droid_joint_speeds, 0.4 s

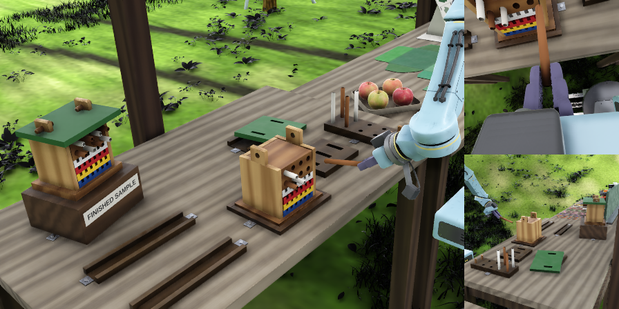R joints -56 23 33 119 -96 81 110, 263 413 162, 77 0 -63, 0 -100 0, 11. Torso joints 473. Base. Camera -295 1334 771, 64 -60 -47, -71 -70 -8

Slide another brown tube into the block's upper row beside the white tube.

[-0.50, 0.47, -0.33, -0.39, -0.56, 0.57, 0.02, 0.89, 0.000, 0.000, 0.000, 0.000]
